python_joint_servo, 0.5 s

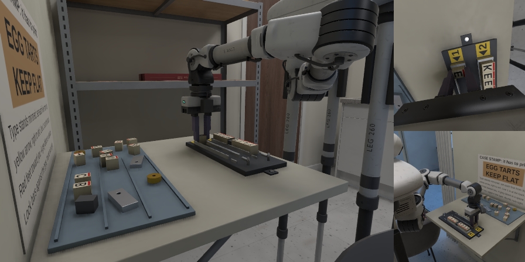R joints -52 104 83 132 75 86 10, 577 -98 39, 0 0 -100, -100 0 0, 25. Torso joints 588. Base. Camera 914 514 194, -45 -87 -20, -88 47 -2
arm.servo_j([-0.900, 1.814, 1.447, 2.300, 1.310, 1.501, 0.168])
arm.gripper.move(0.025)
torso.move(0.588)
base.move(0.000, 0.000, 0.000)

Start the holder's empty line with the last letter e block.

arm.servo_j([-0.902, 1.811, 1.451, 2.302, 1.315, 1.497, 0.168])
arm.gripper.move(0.040)
